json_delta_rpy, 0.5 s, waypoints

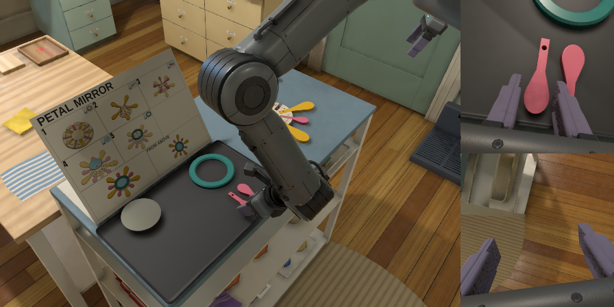R 404 -342 136, 22 29 -93, 74 -67 -3, 94. L 93 449 23, 54 24 -81, 40 -92 0, 38. Base. Camera -431 747 813, 64 -30 -71, -42 -91 0

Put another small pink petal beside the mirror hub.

{"right": {"position": {"x": 0.2, "y": -0.1, "z": 0.2}}, "left": {"position": {"x": 0.2, "y": -0.4, "z": 10.0}, "rotation": {"roll": 0.0, "pitch": 0.0, "yaw": -0.5}, "grip": 0.22}, "base": {"forward": 0.0, "left": -0.2, "turn_left": 0.0}}
